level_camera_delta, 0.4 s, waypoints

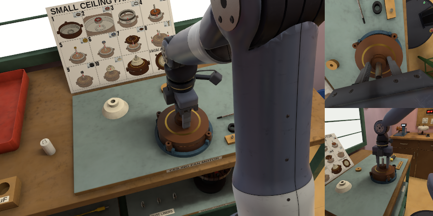R 9 579 499, -1 100 0, 29 1 -96, 49. Base. Camera 674, -6 73 68, 100 8 0

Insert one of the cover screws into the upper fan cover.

R500497500500500500510
